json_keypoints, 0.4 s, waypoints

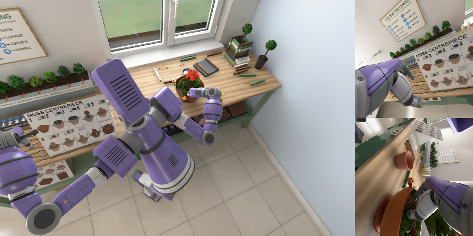R 82 -515 930, 47 -53 -71, 74 67 0, 17, tips 14 24 124, 15 68 125, 6 45 62, -10 43 56. L 421 370 1133, 0 1 -100, -99 15 0, 33, tips 15 -14 124, 15 -80 125, 7 -44 74, -10 -40 66. Base. Camera -265 299 1947, 25 -48 -84, -81 -59 9
{"right": {"points": [26.2, -451.9, 1015.6, 68.4, -527.5, 930.5, 96.3, -502.4, 930.3], "thumb": [14.5, 23.9, 124.4], "index": [14.8, 67.7, 125.1], "middle": [6.2, 45.2, 62.2], "ring": [-9.9, 43.0, 56.3]}, "left": {"points": [421.3, 369.7, 1252.9, 395.0, 374.4, 1132.9, 447.4, 366.4, 1132.8], "thumb": [14.8, -13.8, 124.2], "index": [14.7, -79.8, 125.4], "middle": [6.6, -43.7, 74.4], "ring": [-9.9, -40.4, 65.9]}, "base": [0.0, 0.0, 0.000]}

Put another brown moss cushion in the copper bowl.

{"right": {"points": [26.0, -451.9, 1015.7, 66.1, -529.4, 930.6, 98.3, -500.4, 930.4], "thumb": [14.5, 20.0, 124.4], "index": [14.8, 73.0, 125.1], "middle": [6.3, 43.5, 70.0], "ring": [-9.9, 40.4, 63.0]}, "left": {"index": [14.7, -79.9, 125.4], "middle": [6.6, -43.7, 73.7], "ring": [-9.9, -40.2, 65.4]}, "base": [-0.1, -0.1, 0.000]}
